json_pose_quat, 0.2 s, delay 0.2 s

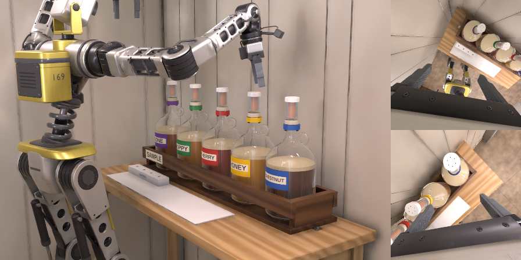R 304 -603 444, 11 -14 -98, -78 -62 0, 109. L 427 123 671, 0 0 -100, 0 -100 0, 110. Base. Camera -1051 -1481 589, 75 63 -18, 64 -77 -1
{"right": {"position": [0.304, -0.603, 0.444], "rotation": [0.039, 0.898, -0.431, 0.083], "gripper": 0.109}, "left": {"position": [0.427, 0.123, 0.671], "rotation": [0.002, -1.000, 0.000, 0.002], "gripper": 0.110}, "base": [0.000, 0.000, 0.000]}

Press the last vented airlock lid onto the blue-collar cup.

{"right": {"position": [0.298, -0.594, 0.444], "rotation": [0.036, 0.898, -0.432, 0.078]}}
